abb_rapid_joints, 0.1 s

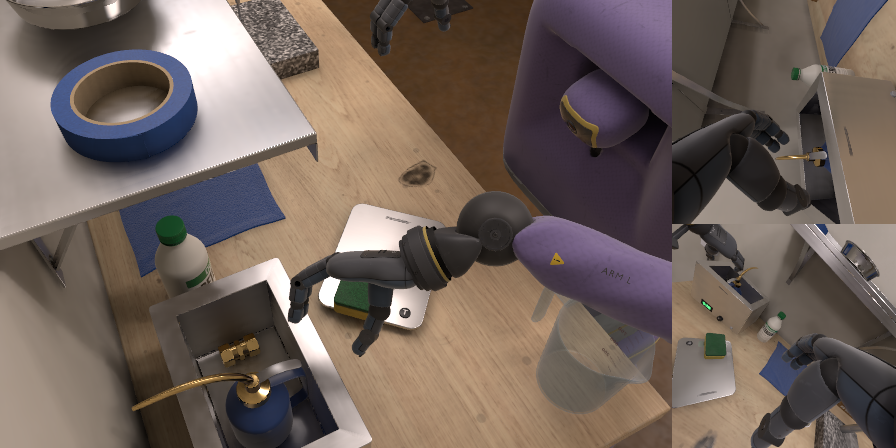R joints 121 47 -79 124 85 -97 76, 420 -176 339, 0 0 -100, 100 0 0, 83, tips 17 -11 104, 26 92 107, 7 92 107. L joints 98 30 -85 80 49 -48 0, 703 147 257, 62 29 -73, -58 79 -19, 59, tips 17 -2 105, 26 -77 107, 7 -77 107. Torso joints 374. Camera 829 432 824, -26 -56 -78, -90 44 -1
T_ROB_R: MoveAbsJ [120.6,47.1,-79.0,124.2,85.4,-96.6,76.1], vmax, fine, tool0;
T_ROB_R: g_MoveTo 82.6;
T_ROB_R: Set_thumb [16.7,-10.8,104.2];
T_ROB_R: Set_index [26.3,91.7,106.6];
T_ROB_R: Set_middle [7.2,91.7,106.6];
T_ROB_L: MoveAbsJ [97.5,29.8,-84.7,79.9,49.1,-48.0,0.4], vmax, fine, tool0;
T_ROB_L: g_MoveTo 59.4;
T_ROB_L: Set_thumb [16.8,-2.5,105.4];
T_ROB_L: Set_index [26.3,-77.5,106.8];
T_ROB_L: Set_middle [7.2,-77.5,106.8];
Set_torso [374.2];

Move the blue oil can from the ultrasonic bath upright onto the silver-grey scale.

T_ROB_R: MoveAbsJ [120.7,47.1,-78.9,124.2,85.4,-96.6,76.1], vmax, fine, tool0;
T_ROB_L: MoveAbsJ [95.3,24.5,-86.3,68.2,51.4,-37.9,-11.1], vmax, fine, tool0;
T_ROB_L: g_MoveTo 59.5;
T_ROB_L: Set_thumb [17.0,-2.8,106.1];
T_ROB_L: Set_index [26.3,-77.7,106.8];
T_ROB_L: Set_middle [7.2,-77.7,106.8];
